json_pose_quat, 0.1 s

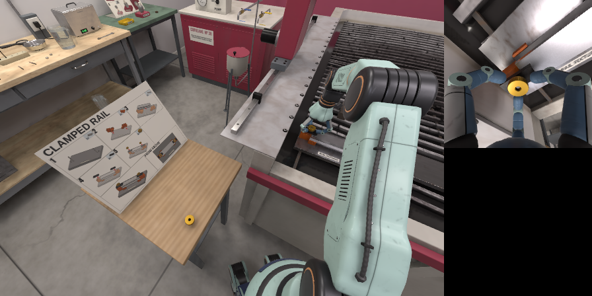R 517 -331 923, 1 0 -100, -94 35 0, 43, tips 0 -29 132, 26 15 133, -26 15 132. Base. Head -12 52. Camera 47 194 1512, 60 -13 -79, -21 -98 0
{"arm": {"position": [0.517, -0.331, 0.923], "rotation": [0.003, -0.569, 0.822, -0.001], "gripper": 0.043, "thumb": [0.000, -0.029, 0.132], "index": [0.026, 0.015, 0.133], "middle": [-0.026, 0.015, 0.132]}, "base": [0.000, 0.000, 0.000], "head": [-0.209, 0.907]}

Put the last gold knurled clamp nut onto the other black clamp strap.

{"arm": {"position": [0.517, -0.329, 0.941], "rotation": [0.003, -0.580, 0.815, -0.001], "gripper": 0.046, "thumb": [0.000, -0.031, 0.132], "index": [0.027, 0.016, 0.133]}, "head": [-0.209, 0.904]}
